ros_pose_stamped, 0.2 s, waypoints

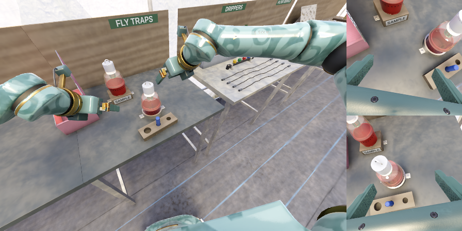R 583 -102 241, 61 26 -75, 39 -92 -1, 110. L 520 174 184, 62 -18 -76, -28 -96 0, 110. Base. Camera 152 -16 499, 65 -14 -74, -21 -98 0
right_pose: {position: {x: 0.5828, y: -0.1018, z: 0.2410}, orientation: {x: -0.916, y: -0.184, z: -0.349, w: 0.073}}
right_gripper: {position: 0.1100}
left_pose: {position: {x: 0.5203, y: 0.1741, z: 0.1839}, orientation: {x: 0.929, y: -0.134, z: 0.340, w: 0.050}}
left_gripper: {position: 0.1100}
base: {forward: 0.0000, left: 0.0000, turn_left: 0.000}

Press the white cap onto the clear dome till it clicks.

finished: true
